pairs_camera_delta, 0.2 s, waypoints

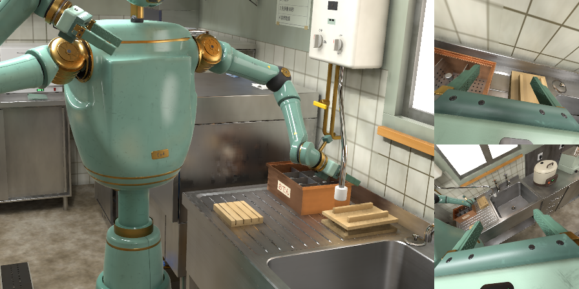R -236 -226 1309, 84 50 20, 5 31 -95, 110. L 444 112 1992, 79 41 46, 38 25 -89, 110. Base. Camera 1656, 4 -96 -26

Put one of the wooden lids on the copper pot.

R: position x=+0 y=+0 z=+0 | L: position x=+19 y=+22 z=-45 rotation rx=-0.7 ry=-0.9 rz=+1.1 | base forward=+0 left=+0 turn_left=+0.0
